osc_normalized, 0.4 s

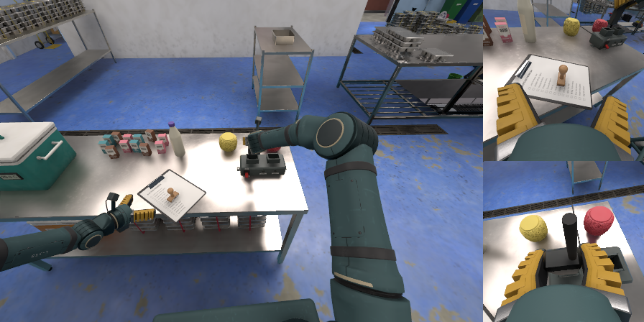R 788 -121 193, 78 -4 -62, -5 -100 1, 45. L 540 331 114, 75 -53 -41, -58 -82 0, 87. Camera 92 -7 772, 70 -6 -71, -9 -100 0

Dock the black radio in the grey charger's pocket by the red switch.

[0.028, 0.006, -0.035, 0.000, 0.000, 0.000, 0.19, 0.000, 0.002, 0.000, 0.000, 0.000, 0.000, -1.00]
